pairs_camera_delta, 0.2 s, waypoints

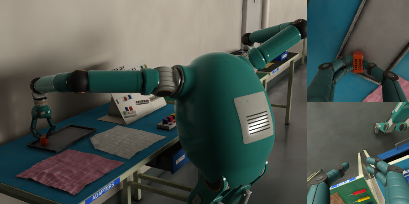R 509 -106 2147, 2 96 27, -80 18 -57, 40, tips 0 -29 145, 12 28 146, -12 28 146. L -498 153 1788, 2 96 27, 100 -1 -2, 18, tips 0 18 145, 12 -18 146, -12 -17 146. Base. Camera 1481, -2 -96 -28

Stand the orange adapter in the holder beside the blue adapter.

R: grip=-1 thumb thumb_x=+0 thumb_y=+0 thumb_z=+0 index index_x=+0 index_y=+0 index_z=+0 middle middle_x=+0 middle_y=+0 middle_z=+0 | L: position x=+0 y=-11 z=-3 grip=-15 thumb thumb_x=+0 thumb_y=-9 thumb_z=-3 index index_x=+0 index_y=+6 index_z=-2 middle middle_x=+0 middle_y=+7 middle_z=-2
